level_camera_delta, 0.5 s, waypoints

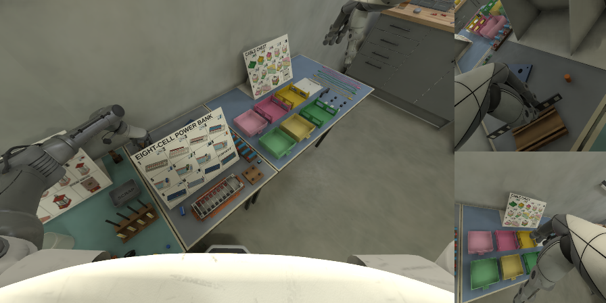R 302 231 497, 0 100 0, 1 0 100, 104, tips 9 -10 133, 25 112 135, 7 113 135, -11 113 131. L -430 726 520, -12 99 -3, -95 -13 -27, 0, tips 17 -42 134, 25 -56 136, 7 -57 135, -11 -46 60. Base. Camera 788, 0 82 57, 100 0 0

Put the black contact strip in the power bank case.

R500500500 L522348484500508498500t501485494i498509497m499506497
